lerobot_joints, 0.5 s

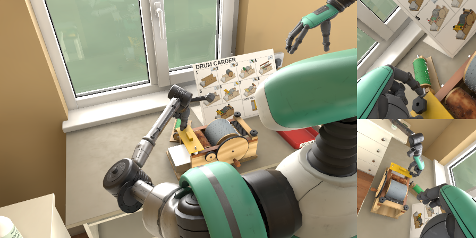R joints 91 53 -40 70 104 -113 -45, 477 -335 1280, -1 1 -100, 28 96 1, 96, tips 15 -12 123, 21 106 124, 4 106 125, -13 107 122, -28 104 102. L joints 65 27 -58 86 42 -74 33, 602 70 996, 0 1 -100, -97 26 0, 16, tips 5 -26 124, 24 -70 126, 7 -44 69, -10 -42 62, -22 -40 56. Torso joints 316. Base. Camera -215 330 1655, 77 -23 -59, -32 -95 -5
{"right_j1.pos": 91.2, "right_j2.pos": 52.9, "right_j3.pos": -39.5, "right_j4.pos": 69.6, "right_j5.pos": 104.4, "right_j6.pos": -112.8, "right_j7.pos": -45.2, "right_grip.pos": 100, "right_thumb_x.pos": 14.9, "right_thumb_y.pos": -12.1, "right_thumb_z.pos": 123.1, "right_index_x.pos": 21.1, "right_index_y.pos": 105.7, "right_index_z.pos": 124.2, "right_middle_x.pos": 4.0, "right_middle_y.pos": 106.3, "right_middle_z.pos": 125.3, "right_ring_x.pos": -12.5, "right_ring_y.pos": 106.7, "right_ring_z.pos": 121.6, "right_little_x.pos": -28.2, "right_little_y.pos": 104.4, "right_little_z.pos": 102.2, "left_j1.pos": 64.6, "left_j2.pos": 27.0, "left_j3.pos": -57.8, "left_j4.pos": 86.1, "left_j5.pos": 41.9, "left_j6.pos": -74.0, "left_j7.pos": 33.5, "left_grip.pos": 17, "left_thumb_x.pos": 5.1, "left_thumb_y.pos": -26.1, "left_thumb_z.pos": 124.2, "left_index_x.pos": 24.1, "left_index_y.pos": -69.6, "left_index_z.pos": 126.0, "left_middle_x.pos": 6.6, "left_middle_y.pos": -44.5, "left_middle_z.pos": 69.5, "left_ring_x.pos": -9.8, "left_ring_y.pos": -42.2, "left_ring_z.pos": 61.9, "left_little_x.pos": -21.9, "left_little_y.pos": -40.3, "left_little_z.pos": 55.9, "t1.pos": 316.3, "forward.pos": 0.0, "left.pos": 0.0, "turn_left.pos": 0.0}

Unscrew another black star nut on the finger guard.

{"right_j1.pos": 91.2, "right_j2.pos": 52.9, "right_j3.pos": -39.5, "right_j4.pos": 69.5, "right_j5.pos": 104.4, "right_j6.pos": -112.9, "right_j7.pos": -45.3, "right_grip.pos": 100, "right_thumb_x.pos": 14.9, "right_thumb_y.pos": -12.0, "right_thumb_z.pos": 123.1, "right_index_x.pos": 21.1, "right_index_y.pos": 105.6, "right_index_z.pos": 124.3, "right_middle_x.pos": 3.9, "right_middle_y.pos": 106.3, "right_middle_z.pos": 125.3, "right_ring_x.pos": -12.6, "right_ring_y.pos": 106.7, "right_ring_z.pos": 121.6, "right_little_x.pos": -28.2, "right_little_y.pos": 104.3, "right_little_z.pos": 102.2, "left_j1.pos": 64.6, "left_j2.pos": 26.9, "left_j3.pos": -57.8, "left_j4.pos": 86.1, "left_j5.pos": 41.9, "left_j6.pos": -74.0, "left_j7.pos": 33.5, "left_grip.pos": 0, "left_thumb_x.pos": 7.4, "left_thumb_y.pos": -41.8, "left_thumb_z.pos": 123.3, "left_index_x.pos": 25.2, "left_index_y.pos": -53.1, "left_index_z.pos": 123.0, "left_middle_x.pos": 6.6, "left_middle_y.pos": -44.4, "left_middle_z.pos": 68.7, "left_ring_x.pos": -9.9, "left_ring_y.pos": -42.2, "left_ring_z.pos": 61.5, "left_little_x.pos": -21.6, "left_little_y.pos": -40.3, "left_little_z.pos": 55.4, "t1.pos": 316.3, "forward.pos": 0.0, "left.pos": 0.0, "turn_left.pos": 0.0}
